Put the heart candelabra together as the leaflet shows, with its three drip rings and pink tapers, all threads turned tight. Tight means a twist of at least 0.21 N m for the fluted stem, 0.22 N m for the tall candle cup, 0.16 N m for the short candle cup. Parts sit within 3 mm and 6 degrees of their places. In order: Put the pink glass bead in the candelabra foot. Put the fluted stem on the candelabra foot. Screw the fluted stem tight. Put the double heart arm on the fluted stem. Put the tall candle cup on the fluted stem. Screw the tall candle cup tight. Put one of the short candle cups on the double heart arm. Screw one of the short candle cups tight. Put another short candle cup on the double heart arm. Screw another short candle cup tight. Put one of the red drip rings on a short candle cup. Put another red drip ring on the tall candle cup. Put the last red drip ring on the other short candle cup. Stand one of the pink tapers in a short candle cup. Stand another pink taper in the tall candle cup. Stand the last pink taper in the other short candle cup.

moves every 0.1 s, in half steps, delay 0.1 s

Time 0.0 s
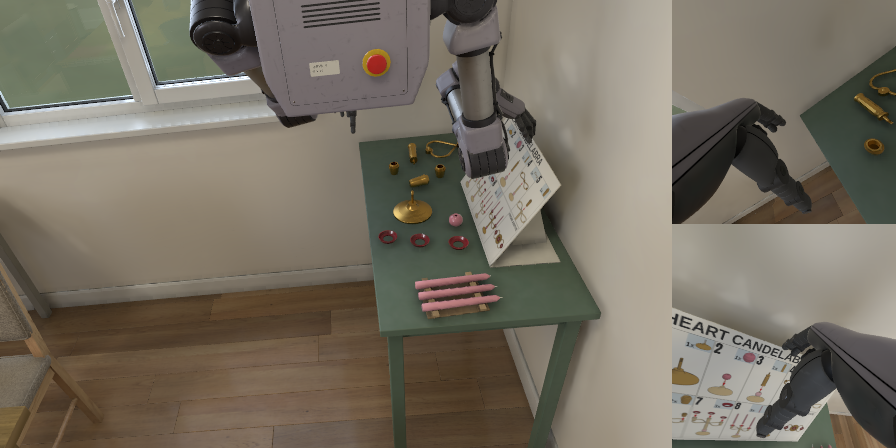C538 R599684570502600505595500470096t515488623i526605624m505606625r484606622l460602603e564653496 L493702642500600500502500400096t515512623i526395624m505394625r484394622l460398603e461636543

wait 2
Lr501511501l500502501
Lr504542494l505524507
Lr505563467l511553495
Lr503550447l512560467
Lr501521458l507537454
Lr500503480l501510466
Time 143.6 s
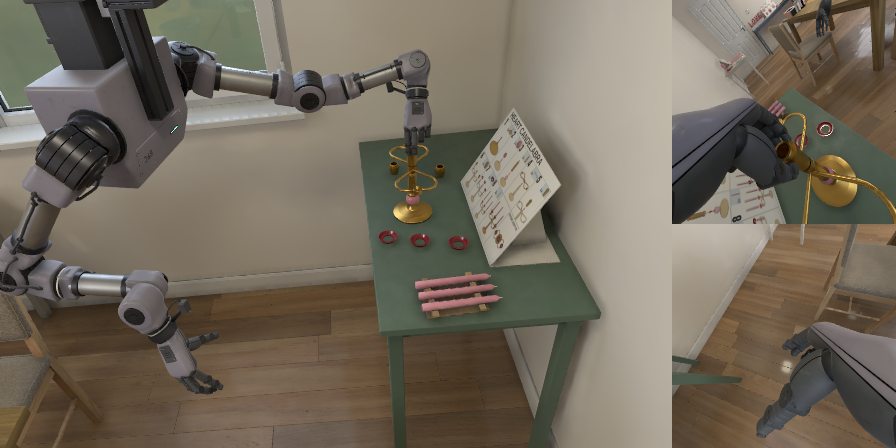C538 R404740437548576545505548413096t515488623i526605624m505606625r484606622l460602603e301681463 L535697584501600500516500599030t515476624i522431626m505432625r488457556l472459550e465649590

L502498499501494502500t500497500i500502500m500501500
L502498499500486500500t501500500i500499500m500499500
L503500501500476500500t500500499
L501500502500450500500t500500499i500499500m500499500
L500500500500424500500t500501500i500499500m500499500
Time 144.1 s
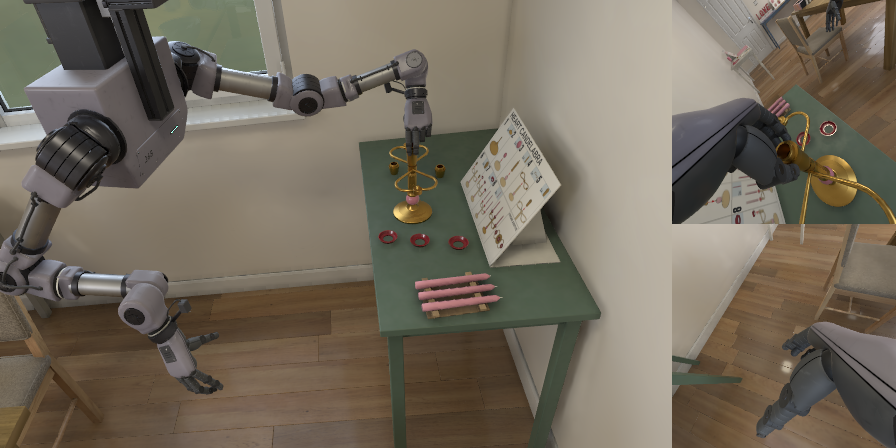C538 R404740437548576545505548413096t515488623i526605624m505606625r484606622l460602603e301681463 L535697584500600500506500600033t515477624i523429626m505431625r488457556l472459550e462653592

L496502501498408501500t500503500i500497500m500497500
L497502499498400501500t500504500i500496500m500496500
L499502498499394498500m500496500r500501501l500501501
L499502498499394498500t500501500m500497500r500502505l500501504
L499502498499392498500r500503506l500501504
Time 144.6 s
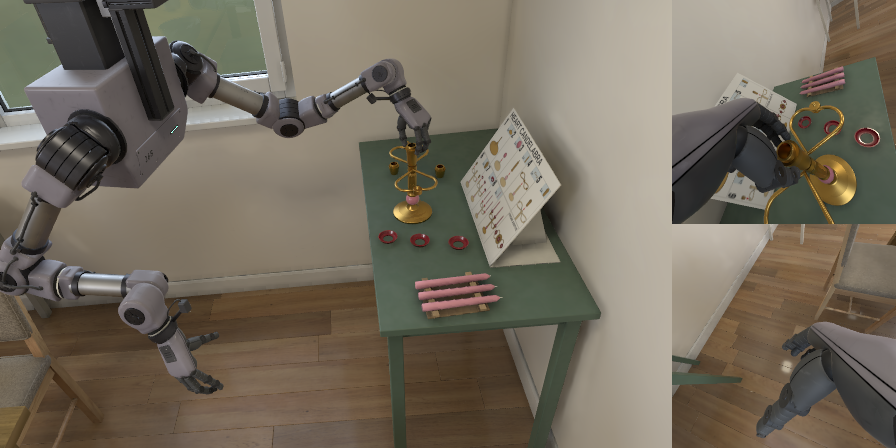C538 R404740437548576545505548413096t515488623i526605624m505606625r484606622l460602603e301681463 L535696584500600500430499571040t515481624i523425626m505427625r488457556l472460551e445675601

L502500499500390500500r500502506l500501504
L502502499500390500500r500501505l500501504
L500502500503392501500l500501504
L500502500503390501500i500500499r500500502l500501503
L501500497503392501500r500500501l500501502
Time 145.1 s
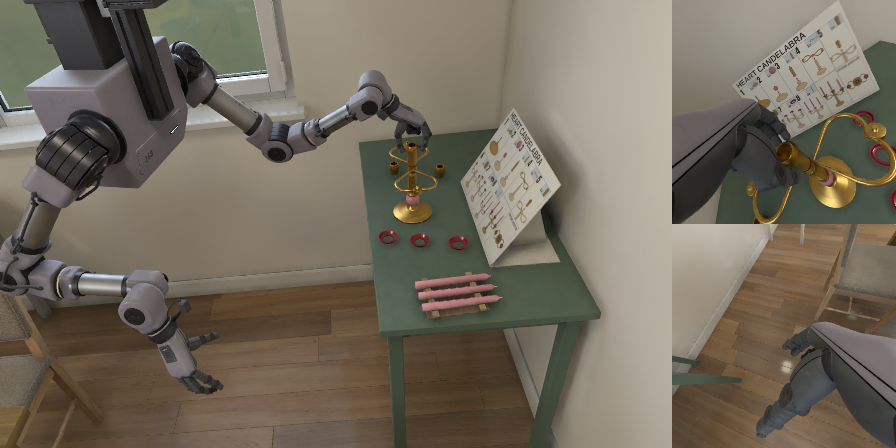C538 R404740437548576545505548413096t515488623i526605624m505606625r484606622l460602603e301681463 L535697584500600499402500480042t515481624i523425626m505425625r489460565l473462557e439685583

L501500497502394503500r500500501
L500500500502392503500
L500500500504392502500
L499500498504394502500
L499498498503418501500
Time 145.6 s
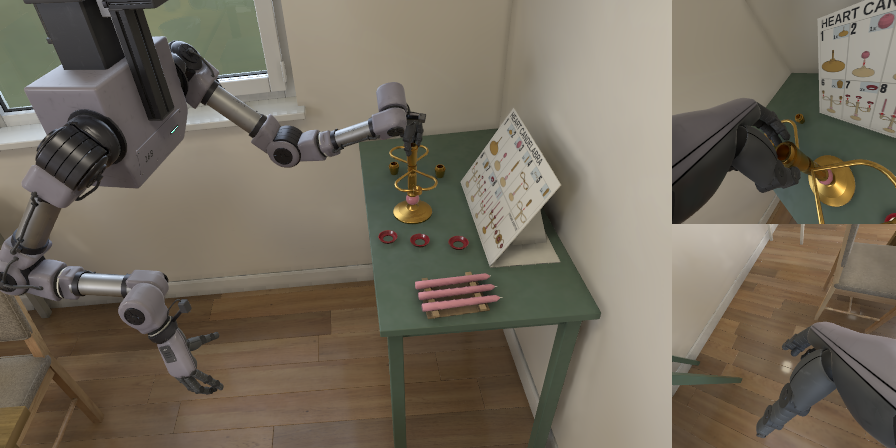C538 R404740437548576545505548413096t515488623i526605624m505606625r484606622l460602603e301681463 L535697584500600499464499407041t515481624i523425625m505425625r489460566l473462559e449675565

L500496500503462501500
hold
hold
Li500499500
L500500500499504503500t500497500i500503500m500504500
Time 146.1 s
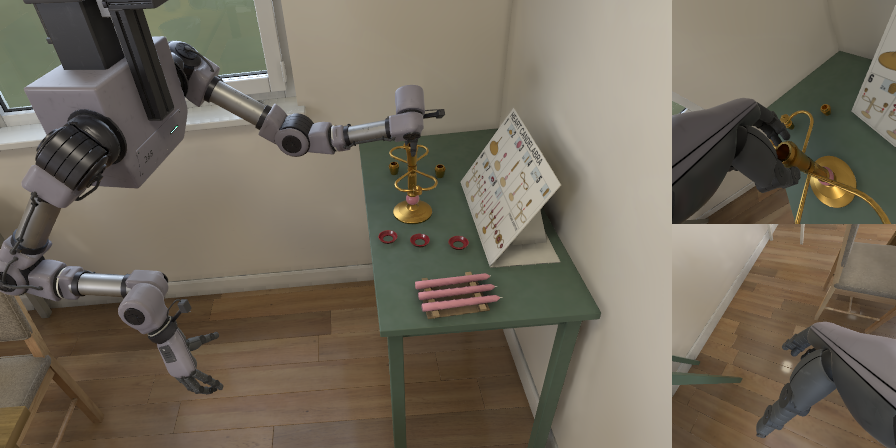C538 R404740437548576545505548413096t515488623i526605624m505606625r484606622l460602603e301681463 L535697584501600500500500400041t515481624i523425625m505425625r489460566l473462559e455666562

L500502500t500496500i500504500m500505500
L500502500499506503500m500505500
L500500500498510501500t500497500i500504500m500505500
L500500500500514500500t500497500i500504500m500505500
L500500500500518500500t500500501m500500499
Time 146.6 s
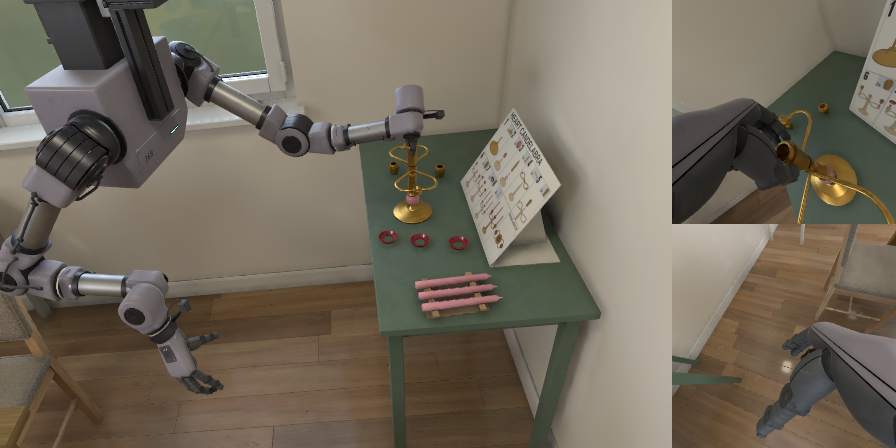C538 R404740437548576545505548413096t515488623i526605624m505606625r484606622l460602603e301681463 L535697584499600499495499400033t515478624i523429625m505431625r489460566l473462559e455667562

L499502498500532500500i500499500m500501499
L499502498499548498500t500495499i500501500m500503499r500500499
L500502500499570498500t500491498i500503499m500506499r500500497l500500498
L502500499498590501500t500493498m500505499
L500500500498600501500t500493499m500505499r500500497l500500497
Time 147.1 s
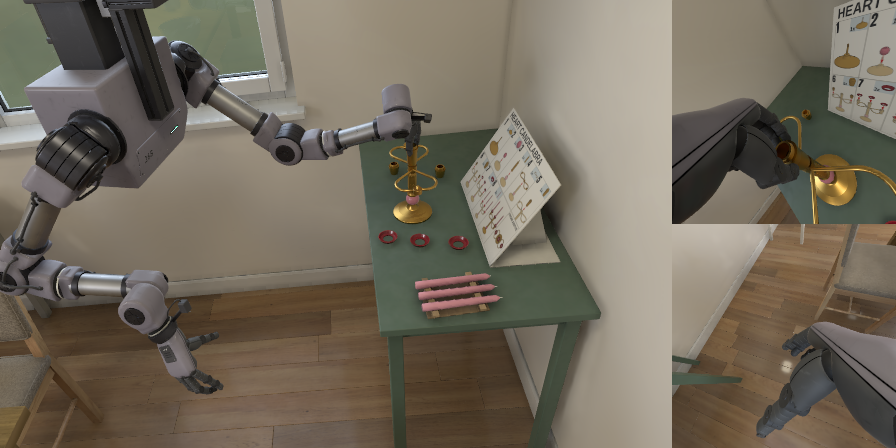C538 R404740437548576545505548413096t515488623i526605624m505606625r484606622l460602603e301681463 L535697584499600500459499409031t515477624i523430625m505432625r489460565l473462559e448676565

L500500500499600498500t501492498m500506498r500500497
L500500500499600498500t501490498i500504500l500500498
L500500500497600499500r500500497l500500498
L502500499497602499500t500490498l500500498
L500500500497600499500r500499497l500499498
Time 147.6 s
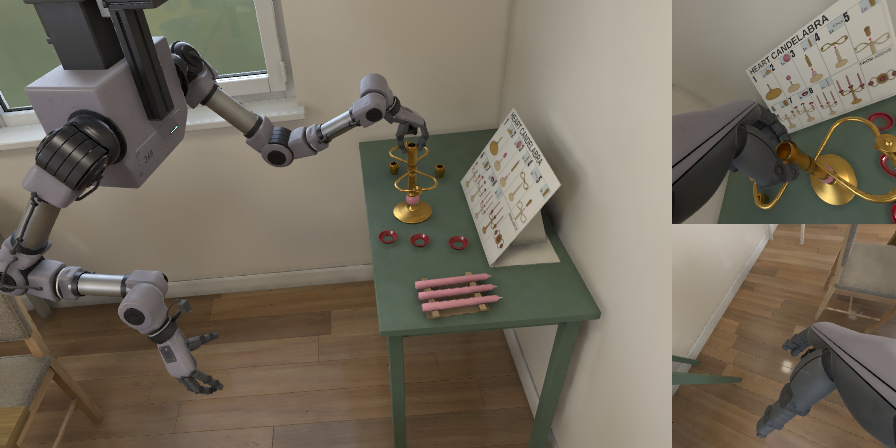C538 R404740437548575545505548413096t515488623i526605624m505606625r484606622l460602603e301681463 L535697584499600500402499479030t516476624i522431625m505432625r489460560l473462555e439684582

L500500500497600499500l500499498
L500500500497598502500
L500500500497602502500r500499498l500499498
L500500500497600502500
L500500500498600501500
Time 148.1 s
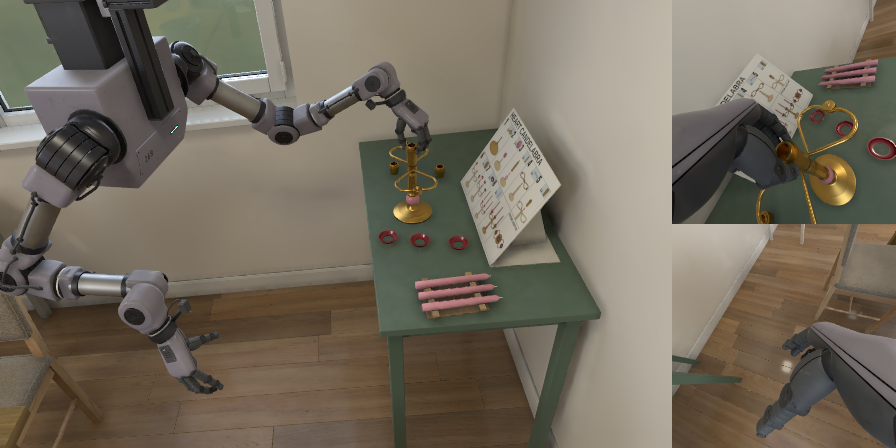C538 R404740437548575545505548413096t515488623i526605624m505606625r484606622l460602603e301681463 L535697584499600501424499566030t515477624i522431625m505432625r488459557l473461552e443676600

L500500500497598499500
L500498500497586499500
L500498500498570501500
L500500500501562502500
L500498500500542500500
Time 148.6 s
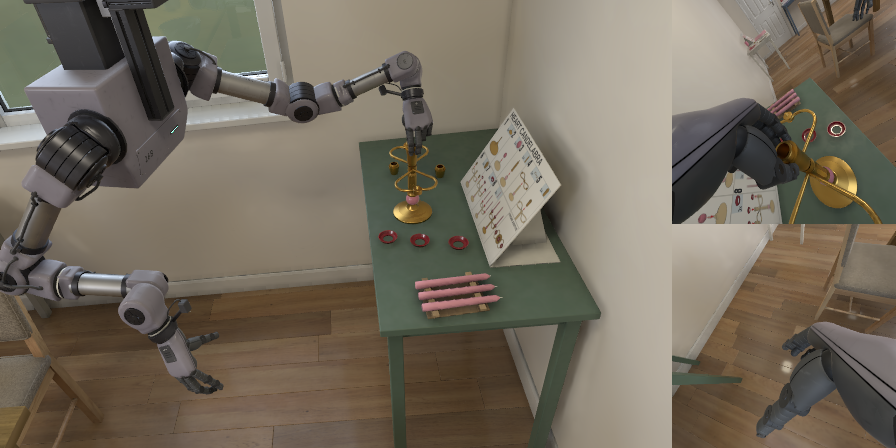C538 R404740437548576545505548413096t515488623i526605624m505606625r484606622l460602603e301681463 L535697584499600499496501600030t515476624i522431625m505432625r488458556l472461551e460657594

L500498500500518500500
L500500500503504501500t500491498r500499500l500499499
Lt500492499i500503499
L500498500t500491498
hold
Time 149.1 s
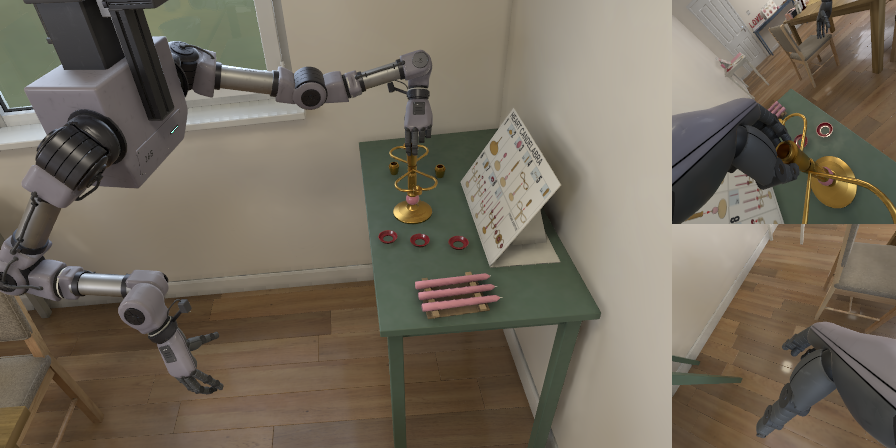C538 R404740437548576545505548413096t515488623i526605624m505606625r484606622l460602603e301681463 L535697584499600500515501599030t515477624i522431625m505432625r488457556l472460551e466646590

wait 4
Lt500490498i500504499
Lm500506498
hold
hold
L498498501500498500500t500494499i500502500m500504499
L498498501500496500500t500499500i500501500m500501500
L500498500500488500500t500501500i500499500m500499500
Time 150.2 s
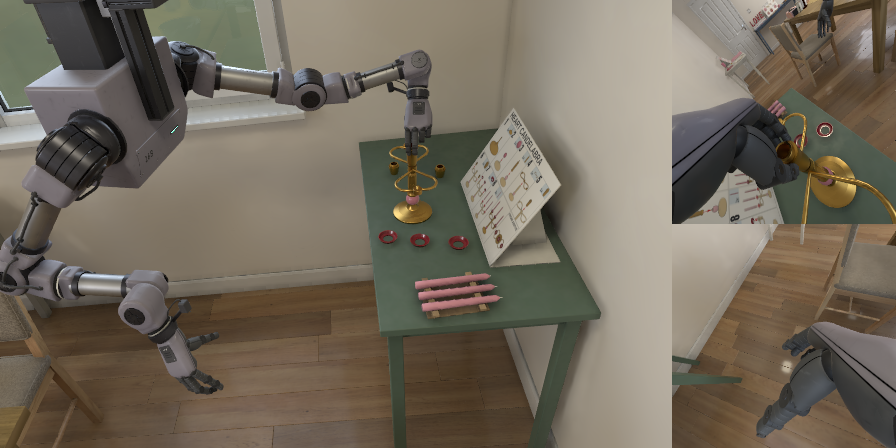C538 R404740437548576545505548413096t515488623i526605624m505606625r484606622l460602603e301681463 L535697584499600500514500599031t515477624i522431625m505432625r488457556l472460550e465647590

L501500502500476500500
L501500502500450500500t500501500i500499500m500499500
L500502500500428500500i500499500m500499500
L497502499500412500500t500504500i500497500m500496500
L497502499500402500500t500503500i500496500
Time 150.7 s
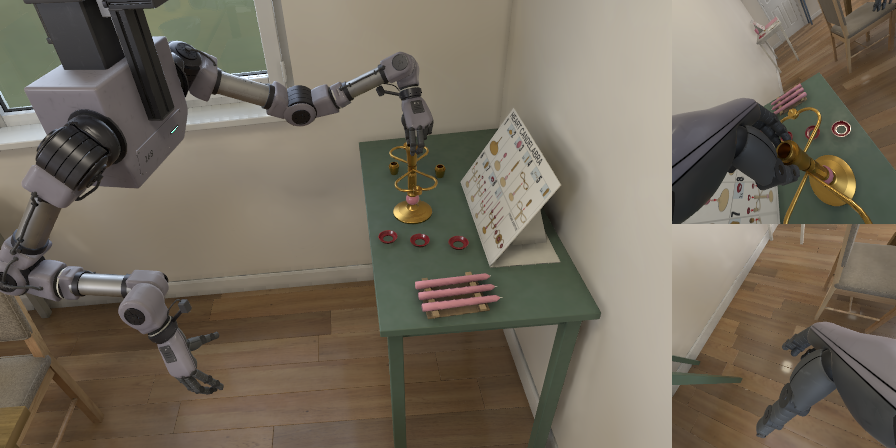C538 R404740437548576545505548413096t515488623i526605624m505606625r484606622l460602603e301681463 L535697584499600500472499596035t515479624i523429625m505430625r488457556l472460550e456662597

L500500500500396500500i500498500r500500501l500500501
L499500498500394500500i500499500m500498500r500501505l500501504
L501502497501392497500r500503506l500501505
L502502499502394499500r500502507l500501504
L502500499502392499500m500499500r500501505l500501504
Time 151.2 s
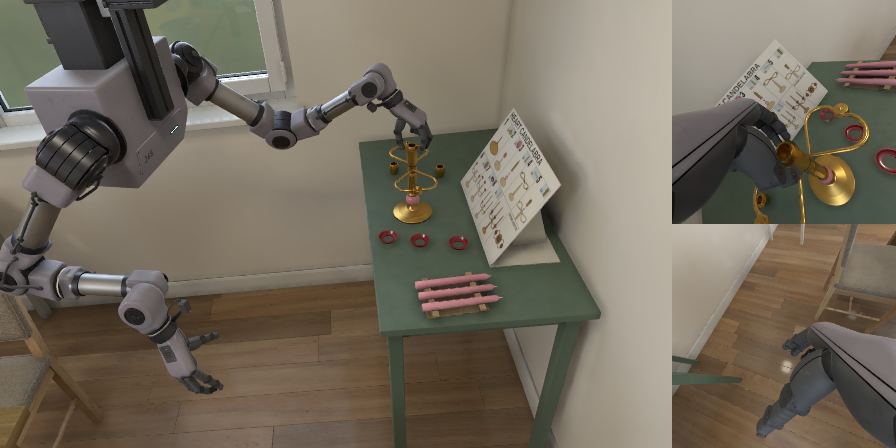C538 R404740437548576545505548413096t515488623i526605624m505606625r484606622l460602603e301681463 L535697584499600499405499530041t515481624i523426625m505426625r489459561l473461555e440680597

L502500499503394501500l500501504
L500502500503392501500r500500502l500501503
L499500498504390502500
L501500497504392502500
L502500496504394502500
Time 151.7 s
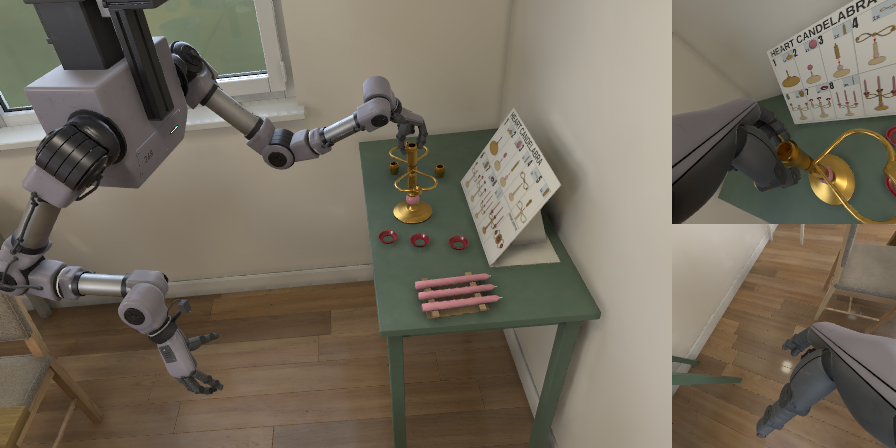C538 R404740437548576545505548413096t515488623i526605624m505606625r484606622l460602603e301681463 L535697584499600498422498437041t515481624i523426625m505425625r489460566l473462559e441683574

L502500499504392502500
L502500499504392502500
L499498498504416502500
L499496498504458502500
hold
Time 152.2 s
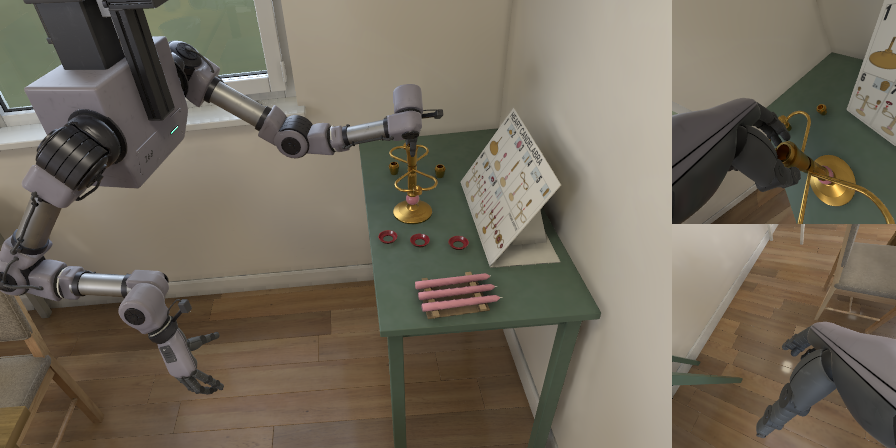C538 R404740437548575545505548413096t515488623i526605624m505606625r484606622l460602603e301681463 L535697584500600499498499400041t515481624i523426625m505425625r489460566l473462559e454668562

hold
L500500500
hold
hold
L500502500
hold
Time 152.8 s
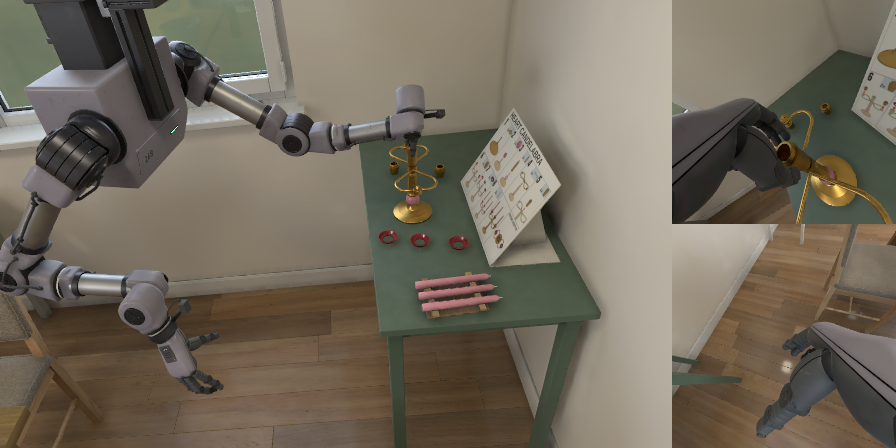C538 R404740437548576545505548413096t515488623i526605624m505606625r484606622l460602603e301681463 L535697584499600500500500400041t515481624i523426625m505425625r489460566l473462559e456666562

hold
hold
L500502500500502500500t500496500i500504500m500504500
L500502500499504498500t500495500i500505500m500505500
L500502500499506498500t500495500i500505500m500505500
L500500500500510500500t500495500i500505500m500505500
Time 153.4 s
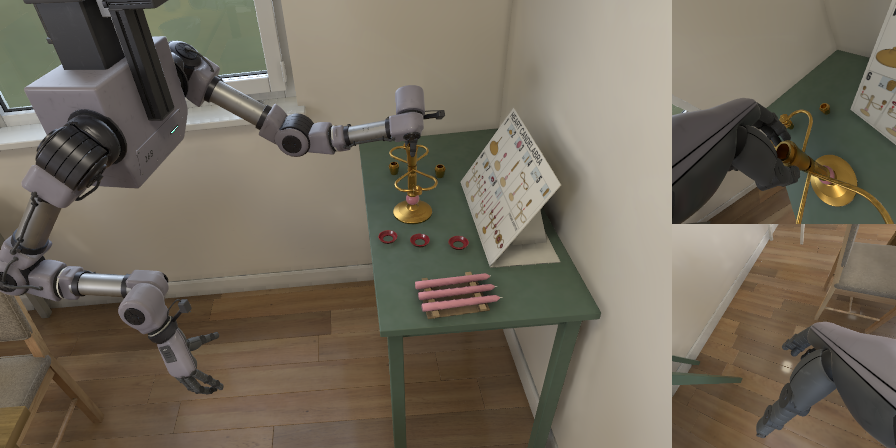C538 R404740437548576545505548413096t515488623i526605624m505606625r484606622l460602603e301681463 L535697584500600500498500400035t515479624i523429625m505428625r489460566l473462559e455667562

L500500500500514500500t500501500i500501500m500505500
L500500500500518500500t500499500i500501500m500501500
L500500500500532500500t500494499i500503499m500502499
L502500499500548500500t500490498i500505499m500503498r500500497l500500497
L500502500500570500500
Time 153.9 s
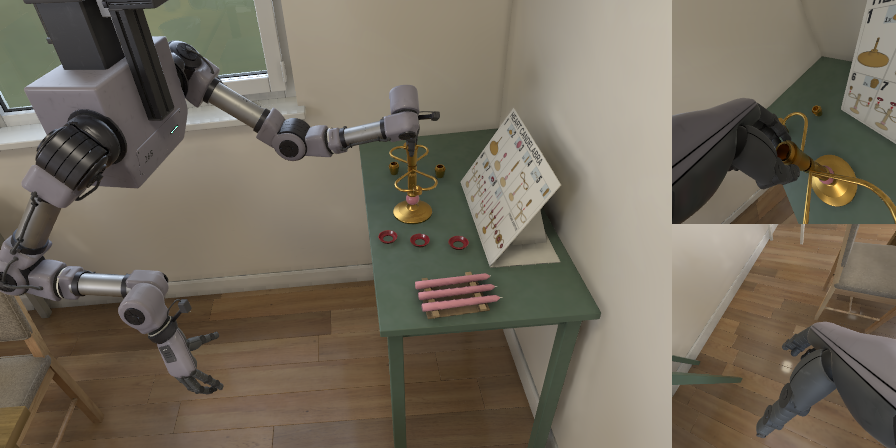C538 R404740437548576545505548413096t515488623i526605624m505606625r484606622l460602603e301681463 L535697584500600500481500402032t515477625i522431626m505431626r489460566l473462559e452671563

L500500500499590498500t500491498i500505499m500505498r500500497
L500500500499598498500t501490498r500500497l500500498
L500500500500600500500t501489498i500506499l500500498
L500500500500600500500t501488498m500506499r500500497l500500498
L500500500499600498500t501488497m500506498r500499497l500499498
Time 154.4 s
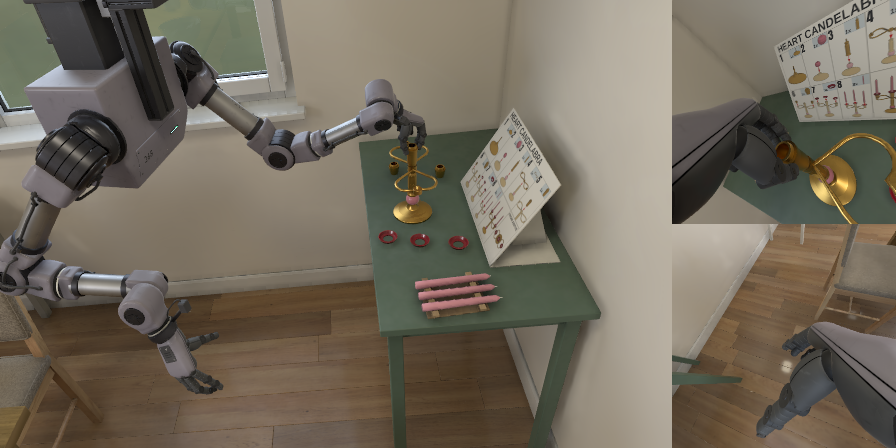C538 R404740437548576545505548413096t515488623i526605624m505606625r484606622l460602603e301681463 L535697584499600500417499445030t515476624i522431625m505431625r489460561l473462555e441683573

L500500500497600499500l500499498
L500500500498602501500r500499498l500499498
L500500500498600501500r500499498l500499498
L500500500497602499500
L501500502496600501500
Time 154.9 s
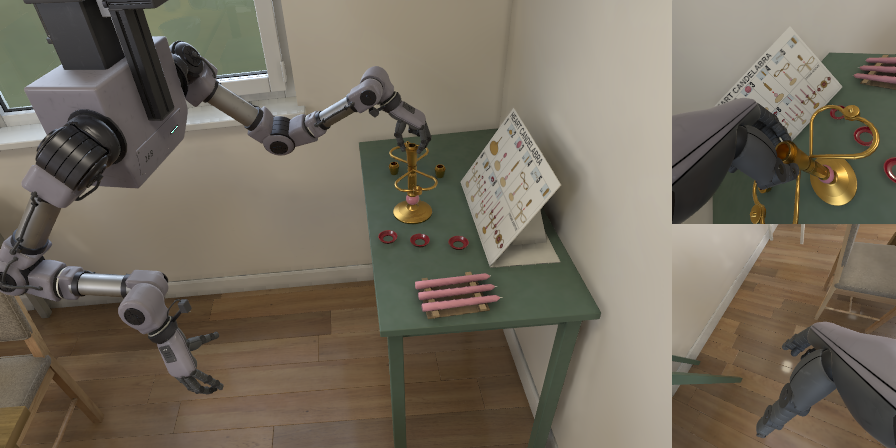C538 R404740437548575545505548413096t515488623i526605624m505606625r484606622l460602603e301681463 L535697584500600501406499534030t515476624i522431626m505432625r488458557l472461552e440682595

L501500502497600502500
L501498502498602501500
L500498500498598501500
L500498500498586501500
L503498501499572503500
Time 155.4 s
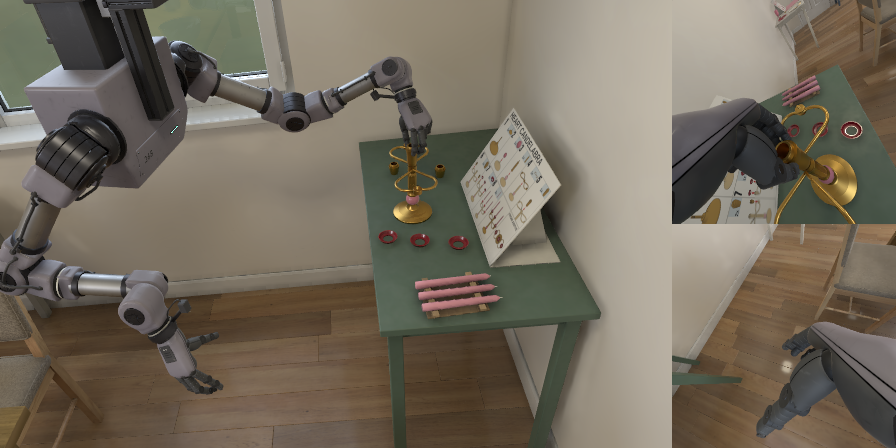C538 R404740437548575545505548413096t515488623i526605624m505606625r484606622l460602603e301681463 L535697584501600500470500595030t516476624i522431626m505432625r488458556l472460551e453666598

L502498499501564502500t499488498r500499499l500499500
L499498498501542502500
L499498498501516502500
hold
hold
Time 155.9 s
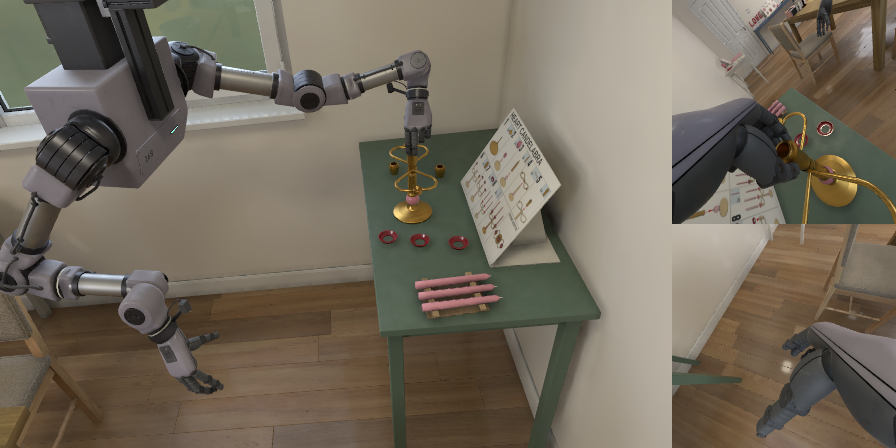C538 R404740437548576545505548413096t515488623i526605624m505606625r484606622l460602603e301681463 L535697584500600500515500599030t516476624i522431626m505432625r488457556l472460551e465648590

L500498500500498500500t499490498m500504499
L500498500500494500500t500496500i500502500m500502500
L500500500498488501500t501500500i500499500m500499500
L500500500498476501500t501500500
L501500502500450500500t500501500i500499500
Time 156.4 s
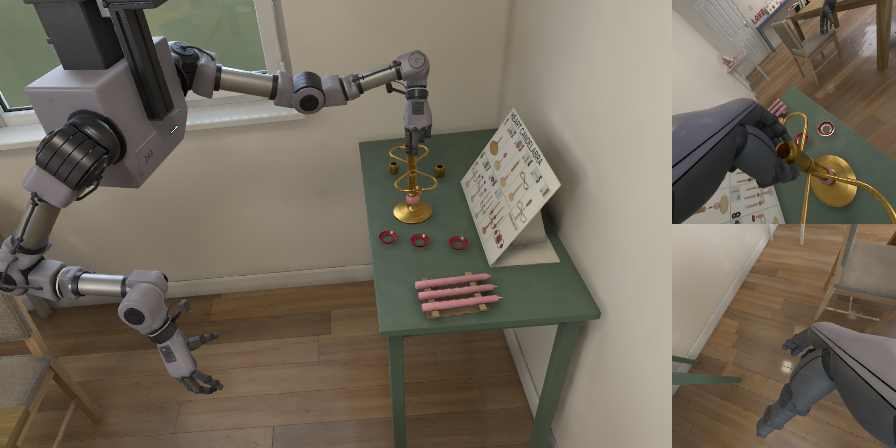C538 R404740437548576545505548413096t515488623i526605624m505606625r484606622l460602603e301681463 L535697584500600500511500599032t515477625i522431626m505431626r488457555l472460551e464651591

L500502500501426502500i500499500m500499500
L497502499500412500500t500503500i500498500m500497500
L499502498500406500500t500504500i501495500m500495500r500501503l500501502
L499502498499404498500i500496500r500501505l501502505
L500500500499404498500r500501505l501502506
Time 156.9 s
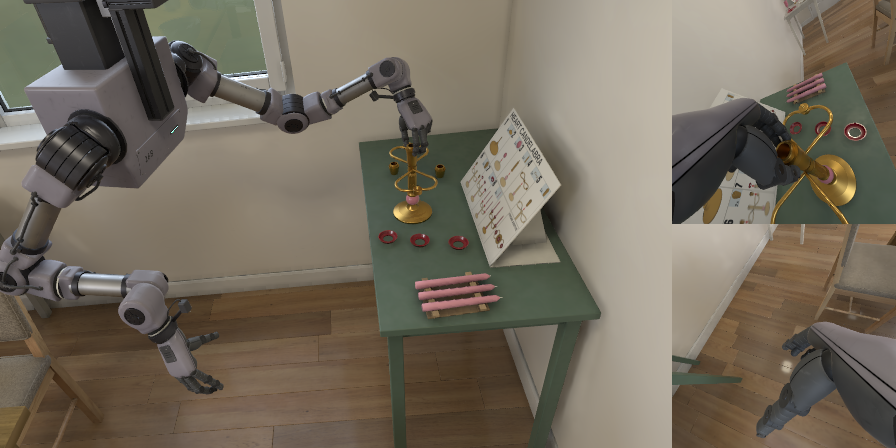C538 R404740437548576545505548413096t515488623i526605624m505606625r484606622l460602603e301681463 L535697584499600501447499585038t515480625i523427626m505428625r488457556l472460552e448671600

L500500500500402500500t500500499r500501506l500501505
L500500500500402500500r500501505l500501503
L502502499500402500500r500501504
L500502500502402499500l500500501
L500500500503404501500r500501501l500500501
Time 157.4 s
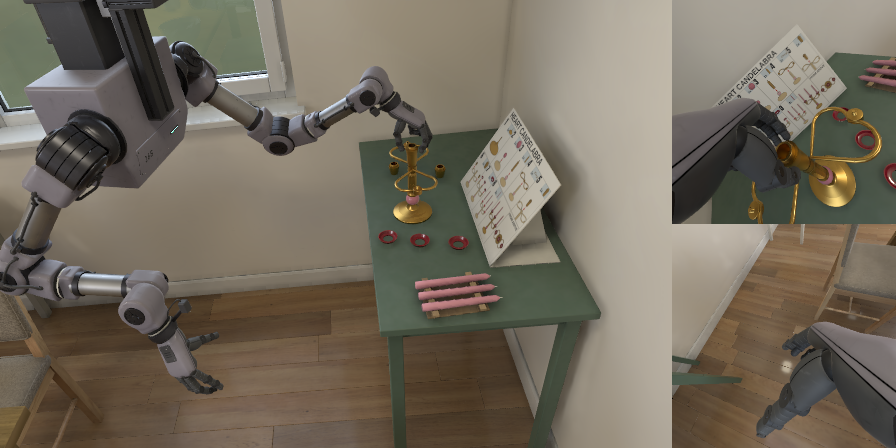C538 R404740437548576545505548413096t515488623i526605624m505606625r484606622l460602603e301681463 L535697584500600499401500511041t515481624i523425626m505425625r489459565l473462559e439683591

L502500499503404501500
L502500499503436501500
L501500497503472501500
hold
hold
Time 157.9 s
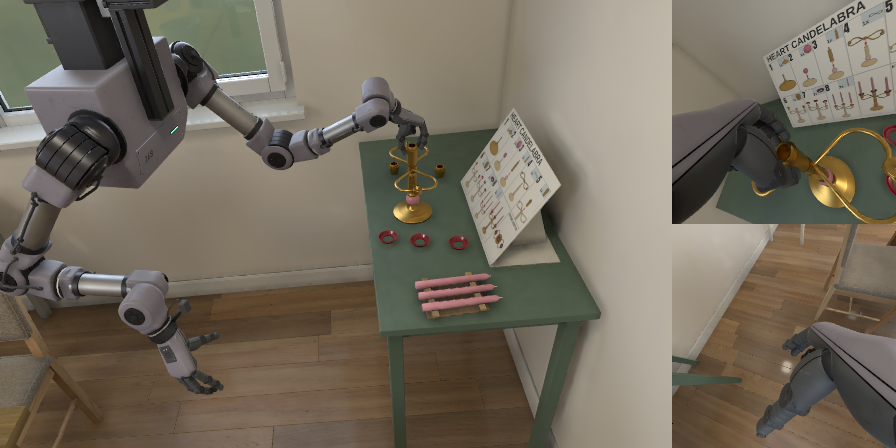C538 R404740437548576545505548413096t515488623i526605624m505606625r484606622l460602603e301681463 L535697584501600499414500448042t515481624i523425626m505425625r489460566l473462559e440684575

L500502500501502502500i500503499m500501500
Lt500496500i499506499m500504500
L498504501502504503500i499506500m500505500
Lm500505500
L500502500500504500500t499497500i500499500m500505500
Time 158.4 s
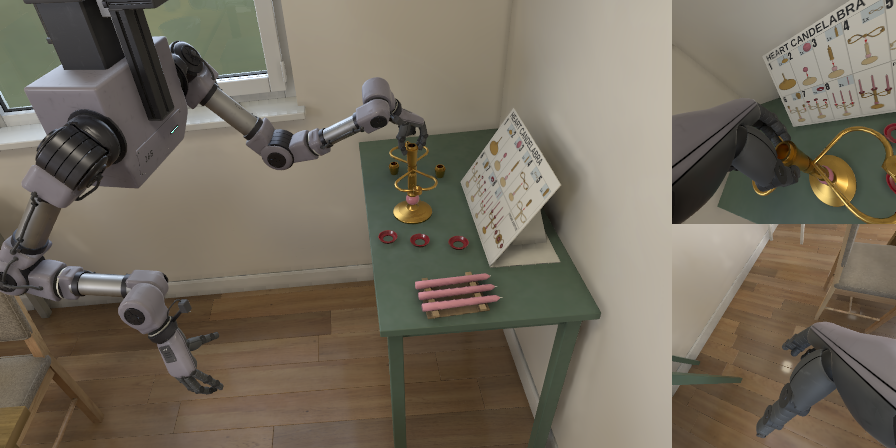C538 R404740437548576545505548413096t515488623i526605624m505606625r484606622l460602603e301681463 L535697584499600500414500450035t516479624i523429625m505429625r489460566l473462559e441684574

L500500500500508500500t499497500m500505500
L500502500500510500500t500498500i500503499m500501499
L500506500500512500500t501484496i499511498m500508497r500500498l500500498
L500508500500516500500t503471491i499517496m500514494r500500497
L500508500500522500500t503465487i499518495m500516494r500500497l500500497
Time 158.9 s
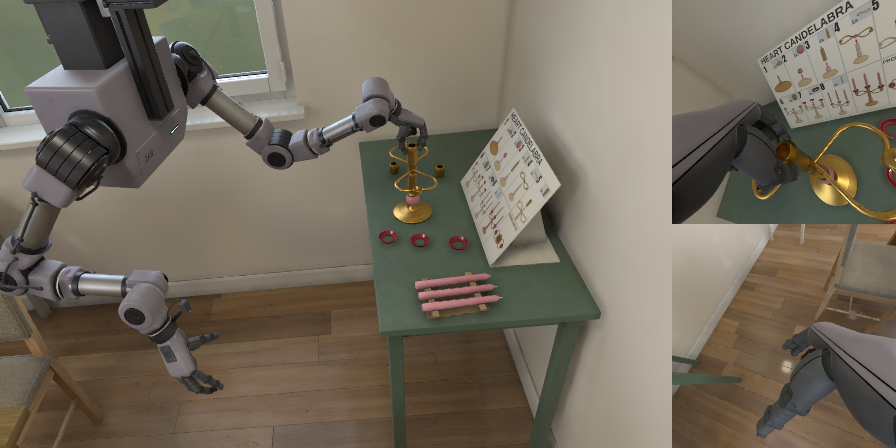C538 R404740437548576545505548413096t515488623i526605624m505606625r484606622l460602603e301681463 L535698584499600501410500456030t515477624i522431625m505432625r489460565l473462559e440684576

L497508499500528500500m500515494r500500497
L497508499498532501500t504464486i499518495m500516494r500500497l500500498
L498508501498534501500r500500497l500500498
L498508501498532501500r500499497l500500498
L498508501501532502500
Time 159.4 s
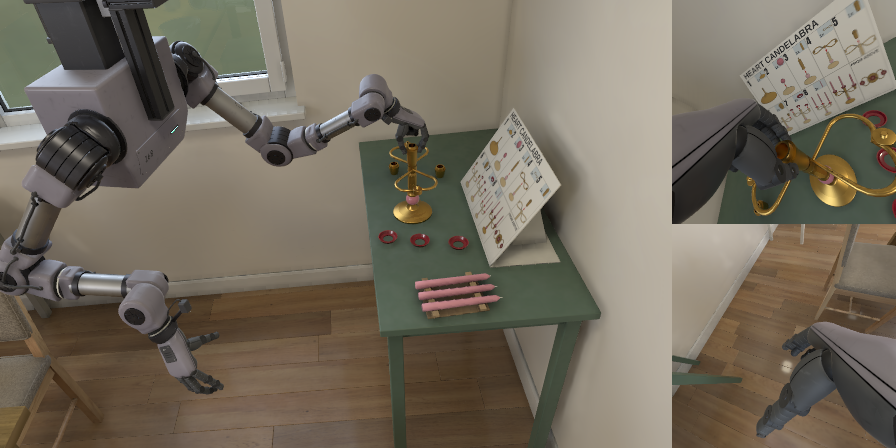C538 R404740437548575545505548413096t515488623i526605624m505606625r484606622l460602603e301681463 L535698584500600501402500480028t515476624i522433625m505434625r489460560l473462555e438685582

L498508501501532502500t504465486r500499498l500499498
L498508501498532501500
L498508501498532501500r500499498l500499498
L498508501498532501500
L500508500499532503500
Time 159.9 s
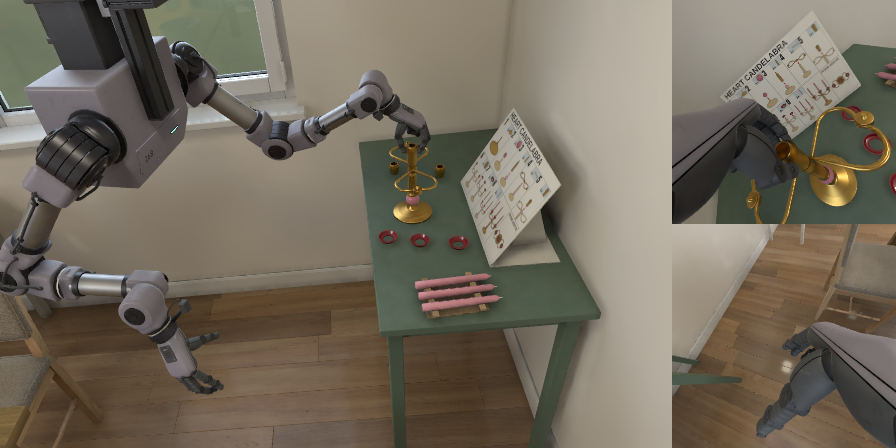C538 R404740437548575545505548413096t515488623i526605624m505606625r484606622l460602603e301681463 L535698584500600501400500509028t516476624i522433625m505434625r488459557l473461553e438684589

L500508500499532503500r500499499l500499499
L498508501500534500500
L498506501500532500500
L498506501499532503500
L500508500499532503500
